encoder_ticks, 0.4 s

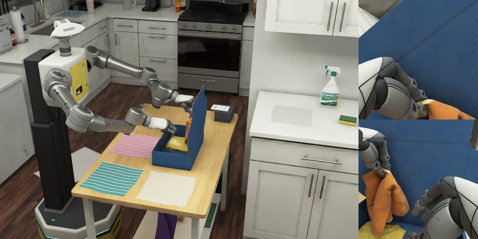R joints 65 63 -92 113 -2 -38 136, 683 -131 165, 27 54 -80, 96 -13 23, 27, tips 15 29 134, 25 72 135, 7 73 135, -11 73 131. L joints 65 26 -69 86 2 -67 83, 811 -9 217, 52 -2 -86, -86 5 -52, 0, tips 17 -40 136, 26 -55 136, 7 -57 137, -11 -51 132. Torso joints 739. Base. Camera 1158 -2075 1245, -19 87 -45, 98 21 0
2789,2767,1007,3328,2023,1618,3597,27,15,29,134,25,72,135,7,73,135,-11,73,131,2787,2345,1268,3024,2069,1282,2993,0,17,-40,136,26,-55,136,7,-57,137,-11,-51,132,739,0,0,2048

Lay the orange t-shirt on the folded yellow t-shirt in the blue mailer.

2721,2676,1074,3223,1998,1628,3671,27,15,29,134,25,72,135,7,72,135,-11,73,131,2787,2346,1268,3024,2070,1281,2993,0,19,-58,130,23,-47,133,6,-49,134,-11,-51,132,739,0,0,2048
